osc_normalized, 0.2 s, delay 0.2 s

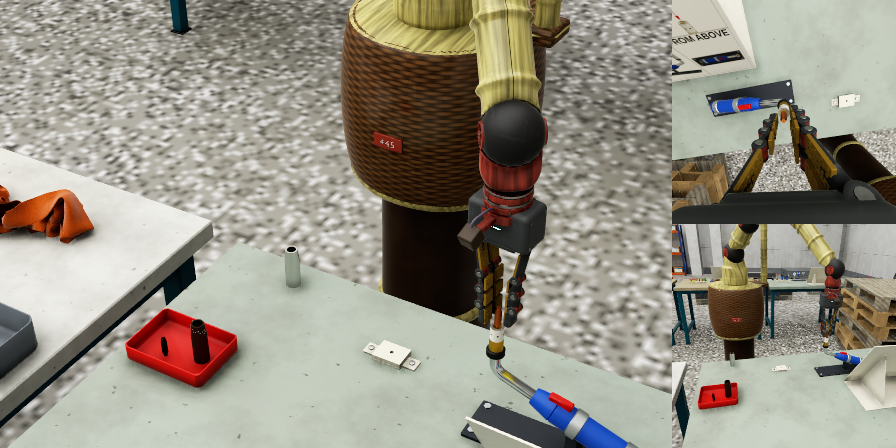R 596 431 223, 0 0 -100, -8 -100 -1, 19. Base. Camera 1686 933 1209, -67 -47 -58, -56 83 -3

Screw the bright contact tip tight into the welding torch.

[0.000, 0.001, 0.002, -0.004, -0.001, 0.025, 0.71, 0.000, 0.000, 0.000]
